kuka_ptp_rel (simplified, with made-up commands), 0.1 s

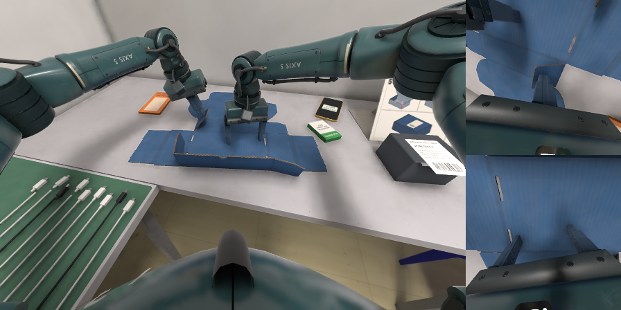R joints 109 8 -120 70 -62 73 -137, 534 -36 15, 0 0 -100, -17 98 0, 90. L joints 95 23 -91 59 -75 77 -147, 615 104 61, 11 -31 -94, 6 95 -31, 0. Torso joints 235. Base. Head 0 45. Camera 107 0 366, 71 0 -70, 0 -100 0

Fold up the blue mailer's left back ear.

R: GRIP(90.1)
L: PTP_REL {A1 -0.93, A2 -2.09, A3 0.06, A4 -3.52, A5 0.65, A6 1.26, A7 -1.88}
L: GRIP(0.4)
